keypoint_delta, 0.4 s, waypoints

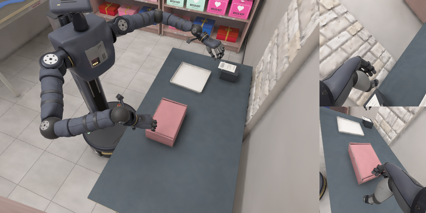R -78 827 502, -11 99 11, 94 7 34, 72, tips 15 3 124, 21 90 126, 4 91 125, -13 91 122, -28 92 108. L 366 784 975, 44 80 -40, -47 58 66, 16, tips 15 -32 124, 21 -62 125, 4 -62 125, -13 -63 122, -28 -65 109. Base. Camera 987, 1 80 60, 100 -1 0

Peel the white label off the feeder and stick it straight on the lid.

R500500500496500499504501502t500500500i500499500m500501500r500500500l500500500 L521554628493511523517509534t500500500i500500500m500500500r500500500l500500500 B500500500
